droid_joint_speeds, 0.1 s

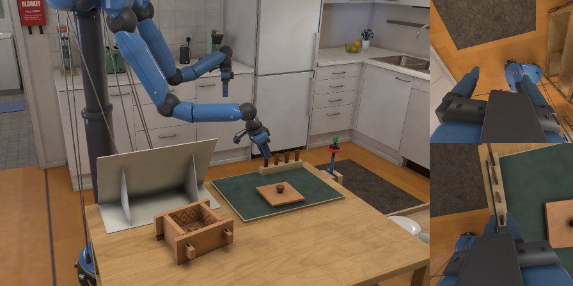R joints 8 21 73 14 -73 -33, 651 -241 103, 40 18 -90, 41 -91 0, 24. L joints 26 18 97 0 -115 -26, 485 415 185, 0 0 -100, 0 -100 0, 94. Torso joints 835. Base. Camera 447 -1779 809, -1 92 -39, 100 1 1

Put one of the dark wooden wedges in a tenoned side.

[0.00, -0.02, -0.08, 0.01, 0.10, -0.02, 0.75, 0.00, 0.00, 0.00, 0.00, 0.00, 0.00, 0.00, 0.000, 0.000, 0.000, 0.00]
